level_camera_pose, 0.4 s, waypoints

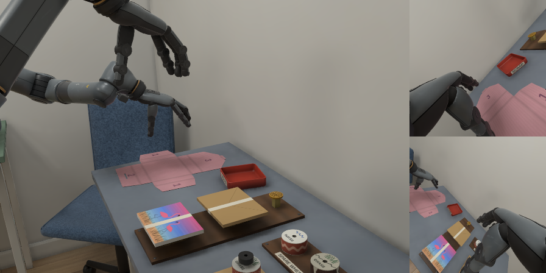R -114 134 765, 0 100 0, 80 0 60, 96, tips 17 -13 122, 29 106 123, 6 107 125, -18 107 121. L -133 383 1214, 17 98 11, -97 18 -18, 96, tips 17 13 122, 29 -106 123, 6 -107 125, -18 -107 121. Base. Camera 511, -2 33 95, 100 6 0
R472534441500600500580500560096t500500500i500500500m500500500r500500500 L467596553517598511403518482096t500500500i500500500m500500500r500500500 B500500500

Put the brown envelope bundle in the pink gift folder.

R471534441 L460603553503600501406503465096
